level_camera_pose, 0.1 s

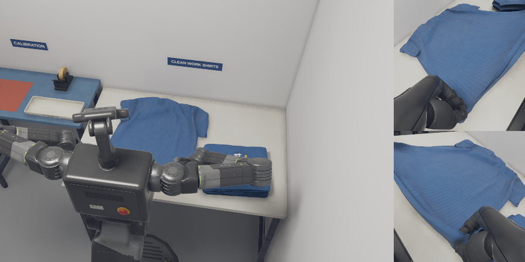R -14 1543 1039, -19 94 -27, -29 21 93, 0, tips 12 43 122, 17 54 125, 4 54 126, -12 47 122, -27 49 110. L -439 1543 1098, 11 94 -31, -53 -21 -82, 0, tips 15 -42 125, 20 -53 126, 6 -49 126, -12 -47 122, -28 -49 109. Base. Camera 2444, 3 76 65, 100 -4 0
R496886510481594473471521593000t500500500i500500500m500500500r500500500l500500500 L390886524511594469447479418000t500500500i500500500m500500500r500500500l500500500 B500500500

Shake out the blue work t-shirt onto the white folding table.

R496890503484594471470524593000t507524488i503482492m501490495r500501500l500501500 L389890518508594467446476419000t503467483i499520491m499510494
